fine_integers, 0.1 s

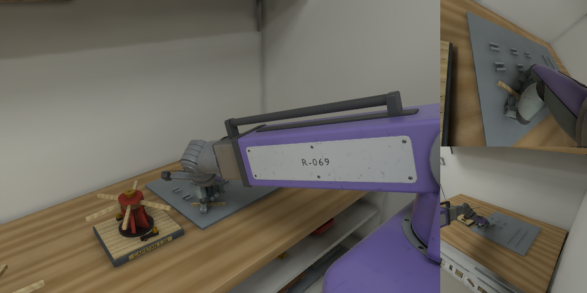R 633 32 6, -2 1 -100, 72 -69 -2, 4, tips 18 31 104, 18 64 104, 7 36 86, -8 31 79, -18 32 70. Base. Camera -27 439 498, 76 -54 -37, -60 -79 -7
63255,3235,571,-28719,-12301,182,429,1752,3095,10400,1805,6402,10448,673,3646,8616,-841,3132,7862,-1800,3247,7017,0,0,0

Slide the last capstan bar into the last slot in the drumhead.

63145,3026,217,-28722,-12750,54,0,1752,3595,10400,1805,6002,10448,670,3670,8624,-847,3106,7763,-1772,3287,7066,8,-14,-1
